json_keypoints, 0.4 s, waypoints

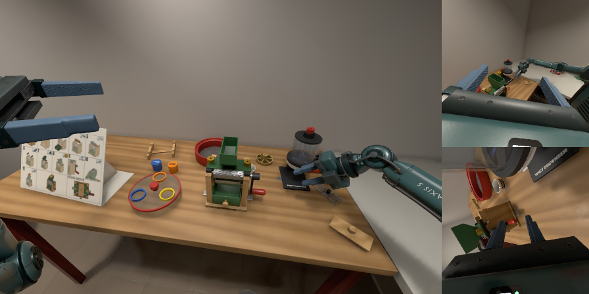R 576 -207 1026, 31 65 -69, -21 -66 -72, 42. L 328 232 1353, 55 -83 -7, -83 -54 -12, 110. Base. Camera 117 12 1435, 82 11 -56, 14 -99 0
{"right": {"points": [538.8, -285.7, 1109.1, 582.4, -186.7, 1048.5, 569.3, -227.8, 1003.8]}, "left": {"points": [261.3, 331.8, 1361.1, 273.9, 196.9, 1345.1, 381.8, 267.7, 1360.6]}, "base": [0.0, 0.0, 0.000]}

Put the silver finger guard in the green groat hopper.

{"right": {"points": [559.7, -344.2, 1088.1, 597.3, -259.4, 1006.0, 608.2, -313.8, 978.2]}, "left": {"points": [261.4, 331.8, 1361.1, 274.0, 196.8, 1345.0, 381.9, 267.6, 1360.5]}}
